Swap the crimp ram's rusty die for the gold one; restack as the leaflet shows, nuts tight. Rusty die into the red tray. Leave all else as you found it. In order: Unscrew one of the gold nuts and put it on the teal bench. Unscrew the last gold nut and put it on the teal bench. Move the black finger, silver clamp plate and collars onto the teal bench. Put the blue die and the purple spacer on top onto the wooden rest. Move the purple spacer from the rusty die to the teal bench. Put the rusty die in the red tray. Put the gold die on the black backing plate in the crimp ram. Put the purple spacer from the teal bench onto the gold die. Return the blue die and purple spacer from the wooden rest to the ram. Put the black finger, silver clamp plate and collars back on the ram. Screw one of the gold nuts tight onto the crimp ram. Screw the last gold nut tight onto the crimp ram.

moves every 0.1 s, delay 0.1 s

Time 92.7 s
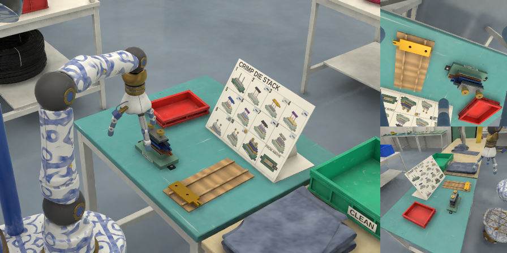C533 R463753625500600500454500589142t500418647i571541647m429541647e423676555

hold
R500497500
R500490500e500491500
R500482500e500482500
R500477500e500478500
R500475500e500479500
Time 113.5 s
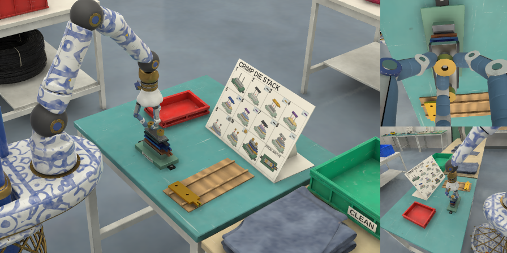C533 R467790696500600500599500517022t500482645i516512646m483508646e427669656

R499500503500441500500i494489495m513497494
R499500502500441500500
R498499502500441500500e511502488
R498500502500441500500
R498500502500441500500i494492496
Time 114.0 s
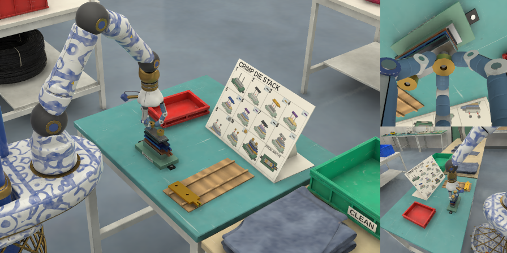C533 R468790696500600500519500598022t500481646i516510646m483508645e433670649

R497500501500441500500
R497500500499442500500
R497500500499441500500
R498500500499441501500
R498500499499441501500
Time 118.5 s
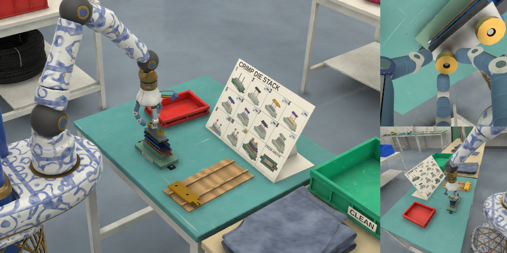C533 R467790697500600501443501418032t500476646i522512646m480511646e417670666

Rm500501500
hold
R500500499
Ri499500500
R500499499
Rt500499501i500501500m499500500
hold
Rt500501501i498499500m501499501
Rt500504500i496497500m503498501
R500500500500498500500t500505500
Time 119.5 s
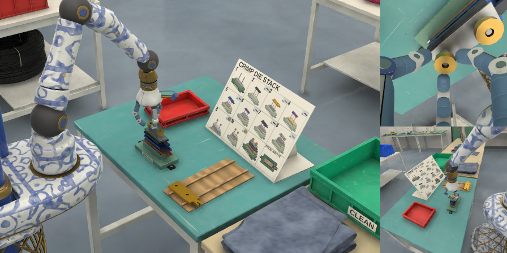C533 R467790696500600501444501417032t500476647i521512647m479512646e417670665

R500500500500497500500t500505500i500499500m505497500
R500500500500495500500t500501500i498499499m502499499
R500500500500491500500t500503498i494496497m505497497
R500500500500486500500t500503498i492495497m505497497
R500500500500470500500t500502499i494496498m503498499
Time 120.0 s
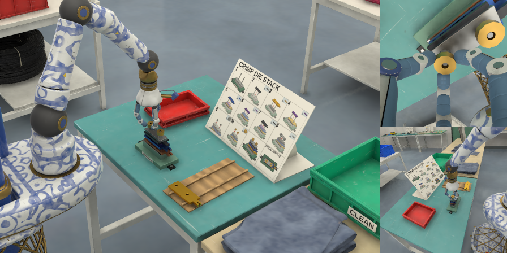C533 R467790696500600500451501413024t500480646i519512646m484509646e417670665

R500499500500454500500t500503498i494495497m504499498
R500499501500446500500i493494497m506498498
R500499501500443500500t500504498i492492496m507498497e510498488
R500499501500442499500t500505498i491491495m508496496
R500500501500442499500i490490494m510495495
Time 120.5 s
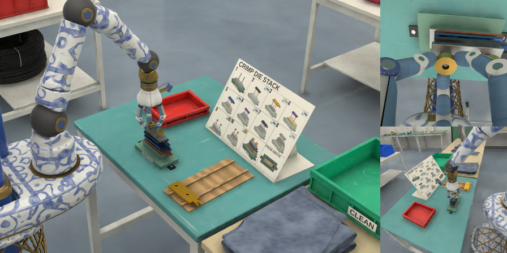C533 R467790696500600500531500405022t500482645i518513646m484509646e421669661

R500499501500441500500i490489494m511495495
R500499502500441500500
R500499502500442500500
R500499502500441500500m512496494
R499500502500441500500
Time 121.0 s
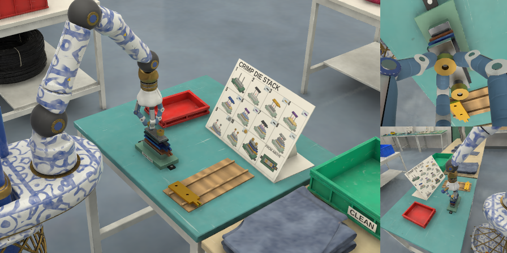C533 R467790695500600500599500484021t500482645i517512646m484508646e425669656

R499500502500441500500m513497494
R498499502500442500500
R498499502500442500500
R498500502500441500500e511502489
R498500502499441500500
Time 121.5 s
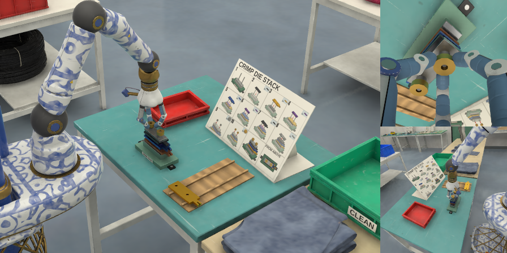C533 R468790696501600500559499581021t500482645i516511646m484508646e429669651

R497500501499442500500
R497500500499442501500
R497500500499442501500t500506498i493491495m513498494
R497500499500442501500
R497500499500442500500
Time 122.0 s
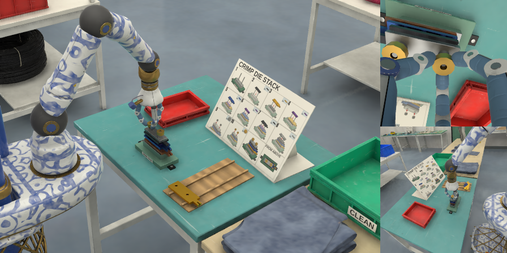C533 R468790696500600500454500589021t500481645i516510646m484507645e435670646

R498500499499441500500
R498500498499441500500e515506485
R499500498499442501500
R499500498499442501500i491492495m511499496
R499500498500445500500
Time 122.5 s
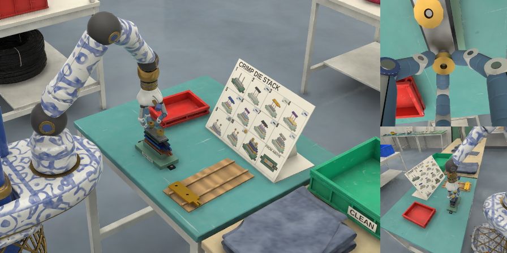C533 R467789697500600500400500500021t500481646i517509646m485508645e442673640

R500500498500466500500
hold
hold
hold
Rt500503499i495496498m505499498
R500500498500506500500t500501500i500500501m501500500
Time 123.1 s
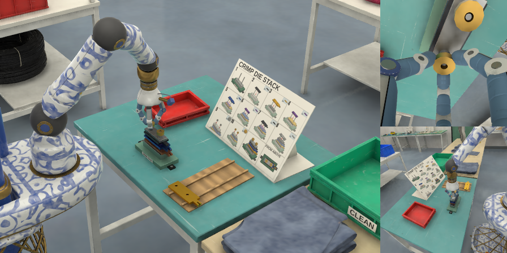C533 R467789697500600501414501449021t500481645i518510646m485508645e446675636

R500500498500527500500t500499500i501500500m499501500
R500500498500549501500t500498500i501501500m499501500
R500500499500558501500t500498499i502501499m498501499
R500500499500560500500t500498499
R500500500500560500500t500499500i502501500m498500500
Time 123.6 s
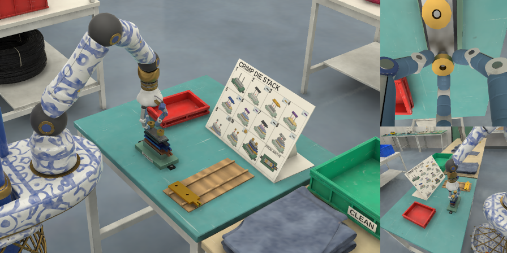C533 R467789696500600500400500507026t500478646i519511646m483510646e442673640

R500500500500559500500m499500500
R500500500501559500500
R499499501501559500500t500499500i501501500m498501500
R500499500500559500500
R501499500500560500500m498501500
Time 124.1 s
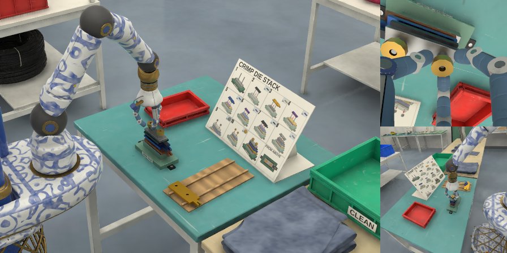C533 R467790696500600501463499593030t500477646i521511646m481511645e435670646

R500500500500559500500t500499501m499501501
R499500500500559500500m499501501
R500500500501559500500
R500499500501559500500t500499500
R500499500500559501500
